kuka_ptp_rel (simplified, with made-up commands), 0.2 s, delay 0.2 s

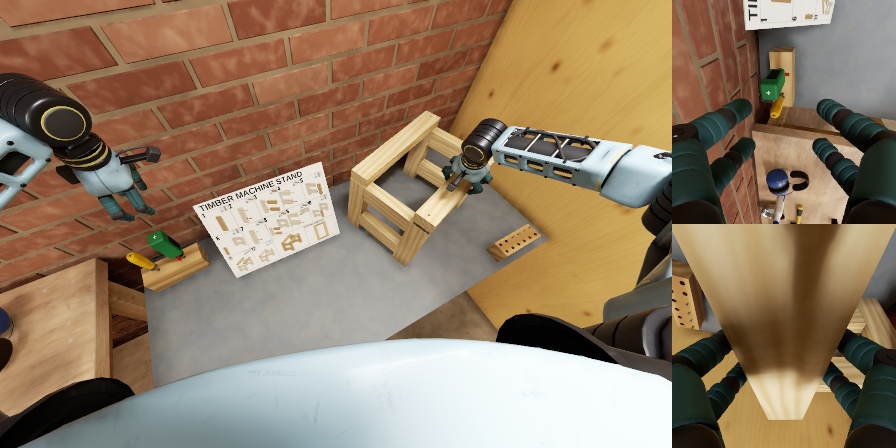R joints 84 64 -107 88 60 -64 -1, 540 -453 1059, 26 -34 -90, 79 61 0, 57, tips 19 -36 131, 19 37 131, -19 37 131, -19 -36 131. L joints 59 68 -51 109 68 -105 56, 469 370 1199, 11 21 -97, -91 -37 -18, 50, tips 19 33 131, 19 -33 131, -19 -33 131, -19 33 131. Torso joints 912. Base. Camera 122 -10 1596, 51 -7 -86, -13 -99 0

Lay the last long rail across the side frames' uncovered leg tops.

R: PTP_REL {A1 -0.88, A2 -0.63, A3 -0.12, A4 -0.78, A5 -0.60, A6 0.88, A7 1.12}
R: GRIP(41.8)
L: PTP_REL {A1 0.02, A2 -0.07, A3 -0.02, A4 -0.08, A5 -0.04, A6 -0.02, A7 -0.02}
L: GRIP(50.1)
